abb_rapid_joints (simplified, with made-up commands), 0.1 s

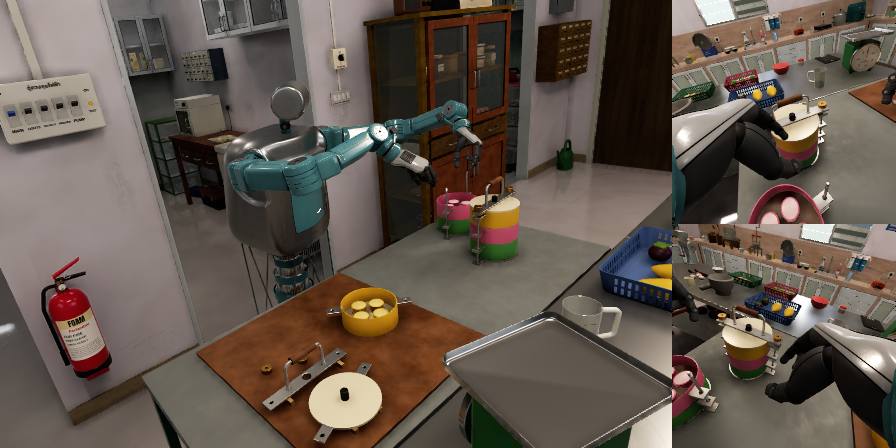R joints 106 21 -83 95 58 -73 103, 600 11 271, 13 48 -87, 96 -27 0, 24, tips 15 20 124, 15 74 125, 7 44 74. L joints 95 36 -60 58 95 -71 13, 669 211 271, -14 -48 -87, -96 27 1, 23, tips 15 -20 124, 16 -73 125, 6 -44 74. Torso joints 255. Base. Camera 1061 -1262 714, -50 78 -38, 86 50 -11
T_ROB_R: MoveAbsJ [106.0,21.4,-83.1,95.4,57.6,-73.2,103.4], v10, fine, tool0;
T_ROB_R: g_MoveTo 23.8;
T_ROB_R: Set_thumb [14.7,20.0,124.3];
T_ROB_R: Set_index [15.1,73.8,125.4];
T_ROB_R: Set_middle [6.6,43.9,74.1];
T_ROB_L: MoveAbsJ [94.9,36.4,-60.1,58.5,95.1,-70.7,12.6], v10, fine, tool0;
T_ROB_L: g_MoveTo 23.3;
T_ROB_L: Set_thumb [15.0,-20.1,124.2];
T_ROB_L: Set_index [15.5,-73.3,125.5];
T_ROB_L: Set_middle [6.4,-43.6,74.0];
Set_torso [254.9];
Set_base [0.0,0.0,0.0];

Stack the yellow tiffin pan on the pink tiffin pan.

T_ROB_R: MoveAbsJ [105.8,22.6,-82.8,96.1,57.9,-73.4,103.4], v80, fine, tool0;
T_ROB_R: g_MoveTo 23.4;
T_ROB_R: Set_thumb [14.8,19.7,124.3];
T_ROB_R: Set_index [15.1,73.7,125.4];
T_ROB_R: Set_middle [6.6,43.5,73.5];
T_ROB_L: MoveAbsJ [94.8,35.6,-60.2,58.5,94.6,-70.1,13.3], v80, fine, tool0;
T_ROB_L: g_MoveTo 23.1;
T_ROB_L: Set_thumb [14.9,-20.1,124.2];
T_ROB_L: Set_index [15.6,-73.2,125.5];
T_ROB_L: Set_middle [6.4,-43.6,73.7];
Set_base [0.0,-0.1,0.0];
